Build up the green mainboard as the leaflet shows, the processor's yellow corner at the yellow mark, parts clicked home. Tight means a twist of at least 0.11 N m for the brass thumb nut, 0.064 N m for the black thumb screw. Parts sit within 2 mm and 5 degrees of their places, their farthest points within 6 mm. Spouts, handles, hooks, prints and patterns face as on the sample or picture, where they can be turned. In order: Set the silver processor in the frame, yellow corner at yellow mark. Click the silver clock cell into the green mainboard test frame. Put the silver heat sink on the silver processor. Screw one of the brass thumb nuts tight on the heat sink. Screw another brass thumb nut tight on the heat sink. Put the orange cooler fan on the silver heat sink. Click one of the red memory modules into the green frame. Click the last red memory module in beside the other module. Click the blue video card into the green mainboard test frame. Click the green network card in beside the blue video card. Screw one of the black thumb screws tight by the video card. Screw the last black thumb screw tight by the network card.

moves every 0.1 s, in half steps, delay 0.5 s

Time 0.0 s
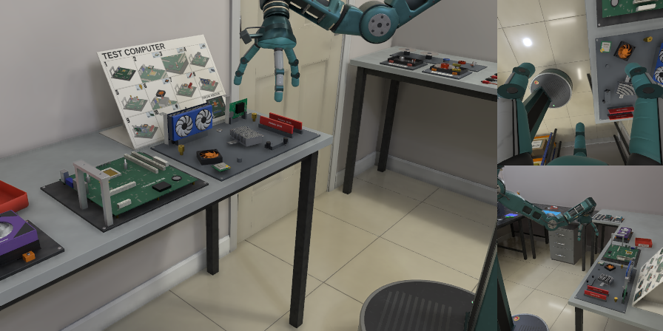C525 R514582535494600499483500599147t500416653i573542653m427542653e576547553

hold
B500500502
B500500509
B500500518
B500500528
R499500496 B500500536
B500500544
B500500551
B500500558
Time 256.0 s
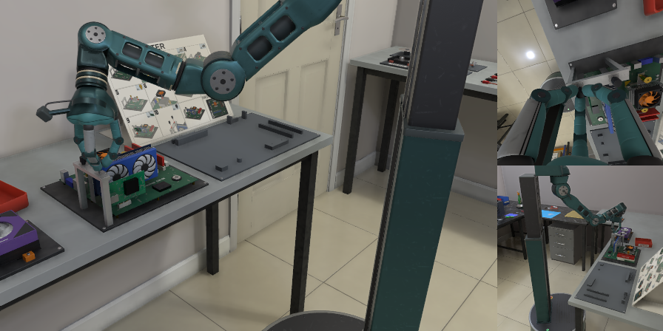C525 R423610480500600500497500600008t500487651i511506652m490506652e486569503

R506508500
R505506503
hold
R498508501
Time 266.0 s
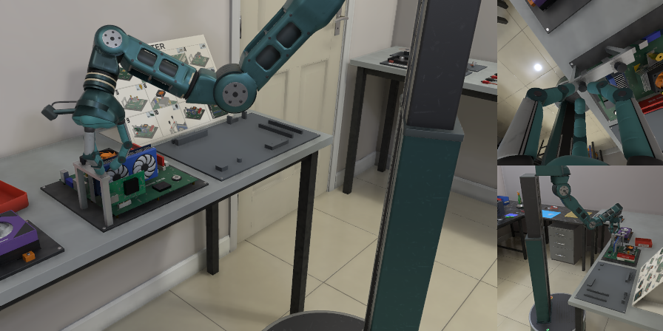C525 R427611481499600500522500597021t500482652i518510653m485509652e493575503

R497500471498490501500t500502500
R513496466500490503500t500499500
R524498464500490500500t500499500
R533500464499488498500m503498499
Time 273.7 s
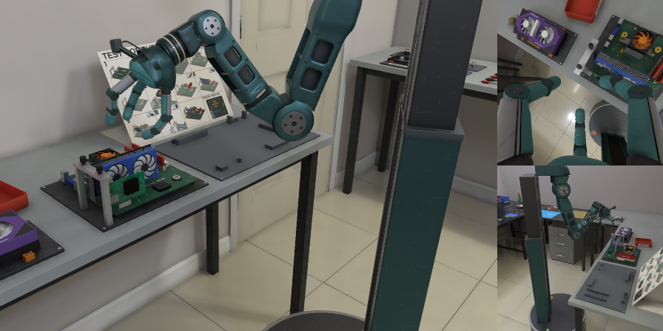C525 R440588483453588490560540569070t500457652i538522653m463522653e524591505

hold
hold
hold
hold
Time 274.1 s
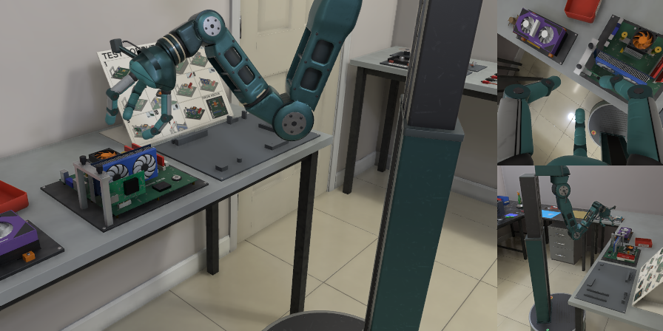C525 R440588483453588490560540569070t500457652i538522653m463522653e524591505

hold
hold
hold
hold
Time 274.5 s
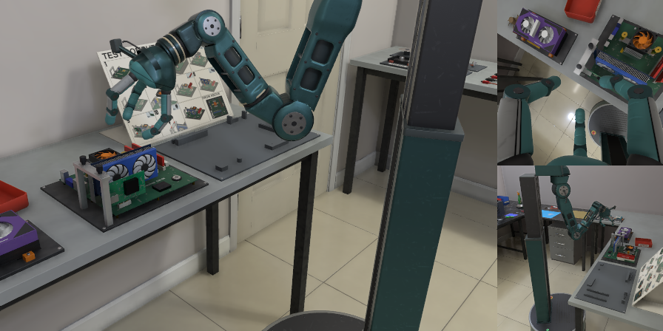C525 R440588483453588490560540569070t500457652i538522653m463522653e524591505

done
